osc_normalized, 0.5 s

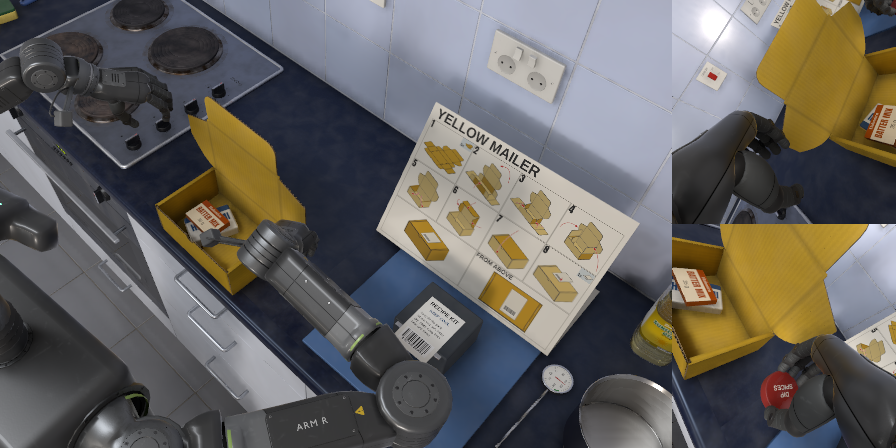R 420 -63 127, 0 0 -100, 90 43 0, 45, tips 16 17 124, 21 77 126, 4 79 125, -12 73 122, -27 74 109. L 466 325 221, 29 2 -96, -73 65 -20, 47, tips 15 -15 125, 21 -78 125, 4 -78 125, -12 -78 121, -27 -81 109. Base. Camera -38 -539 1108, 48 37 -80, 62 -78 1

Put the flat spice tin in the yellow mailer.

[-0.005, 0.711, -0.053, 0.008, 0.000, 0.276, 0.36, 0.000, 0.000, 0.000, 0.000, 0.000, 0.000, 0.000, 0.000, 0.000, 0.000, 0.000, 0.000, 0.000, 0.000, 0.000, 0.000, 0.002, -0.001, 0.000, 0.000, 0.000, 0.01, 0.000, 0.000, 0.000, 0.000, 0.000, 0.000, 0.000, 0.000, 0.000, 0.000, 0.000, 0.000, 0.000, 0.000, 0.000, 0.000, 0.000, 0.000]
